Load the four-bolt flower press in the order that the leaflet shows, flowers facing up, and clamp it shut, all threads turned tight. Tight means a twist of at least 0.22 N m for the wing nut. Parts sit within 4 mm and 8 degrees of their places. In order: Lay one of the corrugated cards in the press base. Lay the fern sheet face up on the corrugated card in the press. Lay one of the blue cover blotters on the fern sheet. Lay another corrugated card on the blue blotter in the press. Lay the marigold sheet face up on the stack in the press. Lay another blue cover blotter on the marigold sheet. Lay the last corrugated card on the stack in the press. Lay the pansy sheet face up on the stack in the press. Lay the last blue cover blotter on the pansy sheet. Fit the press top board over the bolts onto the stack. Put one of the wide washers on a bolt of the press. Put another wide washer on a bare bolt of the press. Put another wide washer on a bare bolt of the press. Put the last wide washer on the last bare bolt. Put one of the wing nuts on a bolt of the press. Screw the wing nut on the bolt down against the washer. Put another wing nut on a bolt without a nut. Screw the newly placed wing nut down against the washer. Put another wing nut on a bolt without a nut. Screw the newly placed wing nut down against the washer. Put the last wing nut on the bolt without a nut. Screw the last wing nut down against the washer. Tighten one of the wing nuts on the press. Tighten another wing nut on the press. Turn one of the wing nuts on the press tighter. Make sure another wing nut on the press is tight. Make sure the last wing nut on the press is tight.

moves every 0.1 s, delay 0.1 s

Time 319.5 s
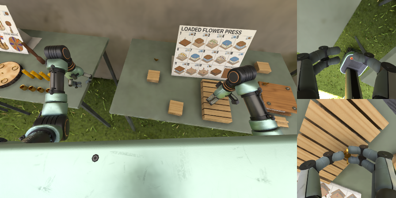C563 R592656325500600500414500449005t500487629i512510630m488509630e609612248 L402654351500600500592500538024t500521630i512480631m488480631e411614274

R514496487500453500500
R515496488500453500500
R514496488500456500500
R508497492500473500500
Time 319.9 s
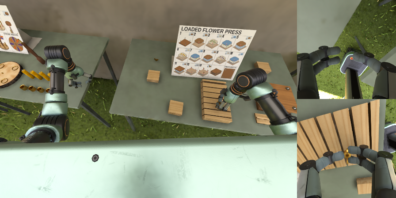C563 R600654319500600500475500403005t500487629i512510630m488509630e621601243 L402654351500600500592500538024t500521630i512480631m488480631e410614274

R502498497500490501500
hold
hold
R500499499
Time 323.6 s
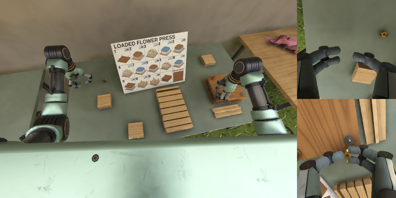C563 R601654334500600500494500400005t500487629i512510630m488509630e610610256 L402654351500600500592500538024t500521630i512480631m488480631e411614274

R509504495500493500500
R504505497500495500500
R501505498
hold
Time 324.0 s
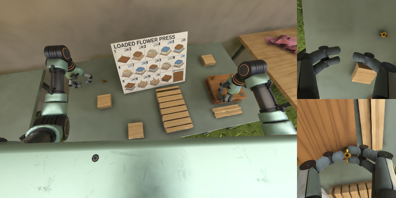C563 R606656332500600500502500400005t500487629i512510630m488509630e613607254 L402654351500600500592500538024t500521630i512480631m488480631e410614274

R500501499
hold
hold
R500499499500524500500
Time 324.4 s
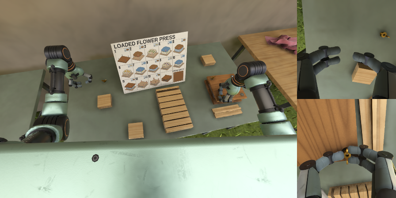C563 R606657332500600500502500400005t500487629i512510630m488509630e613608253 L402654351500600500592500538024t500521630i512480631m488480631e411614274

R500499499500547500500
R500499499501556500500
R501499499501556500500
R501499499500558500500t500503498i500498499m500497499
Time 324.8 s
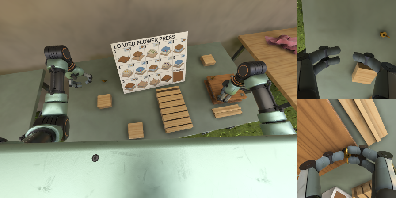C563 R606657332500600500450500413005t500487629i512509630m488509630e613608253 L402654351500600500592500538024t500521630i512480631m488480631e410614274

R500499499500557500500m500496499
R500499499500557500500
R500499499500556500500
R500499499500557500500
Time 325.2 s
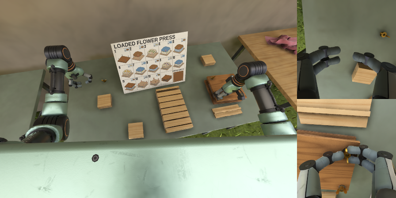C563 R606657332500600500402500481005t500487629i512509630m488509631e614607253 L402654351500600500592500538024t500521630i512480631m488480631e411614274

R500499498500556500500
R500499498500557500500
R500499499500556500500
R500499499500557500500
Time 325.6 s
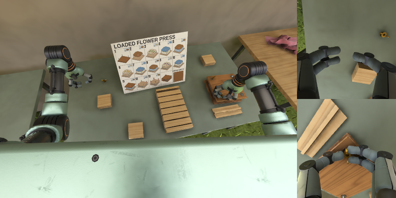C563 R606657332500600500415500552005t500487629i512509630m488509631e614607253 L402654351500600500592500538024t500521630i512480631m488480631e411614274

R500499499500557500500
R500499499500557500500t500504498m500496498
R500499499500557500500t500505497
R500499499500556500500i500497499m500495497
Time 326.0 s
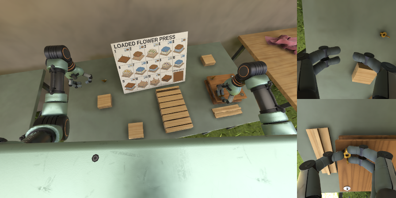C563 R606657332500600500494500600005t500487629i512509630m488509631e614607253 L402654351500600500592500538024t500521630i512480631m488480631e411614274

R499499499500556500500
R499499499500556500500
R500499499500556500500t500504498i500498499m500496498
R500499499500556500500i500499499
